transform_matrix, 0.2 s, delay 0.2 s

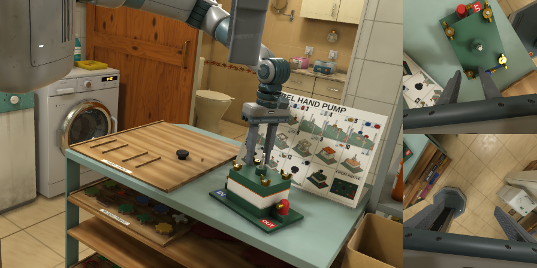R 435 -289 496, 0 0 -100, 0 -100 0, 128. L 572 356 118, 0 0 -100, -89 -45 0, 44. Camera 411 -687 530, -1 95 -32, 99 5 11
right matrix: 1.000 0.000 -0.002 0.435 0.000 -1.000 0.001 -0.289 -0.002 -0.001 -1.000 0.496; gripper: 0.128
left matrix: 0.453 -0.891 -0.003 0.572 -0.891 -0.453 0.004 0.356 -0.005 0.001 -1.000 0.118; gripper: 0.044

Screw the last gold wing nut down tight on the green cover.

right matrix: 1.000 -0.001 -0.002 0.435 -0.001 -1.000 0.002 -0.290 -0.002 -0.002 -1.000 0.496
left matrix: 0.991 -0.134 -0.002 0.572 -0.134 -0.991 0.001 0.356 -0.002 0.000 -1.000 0.118
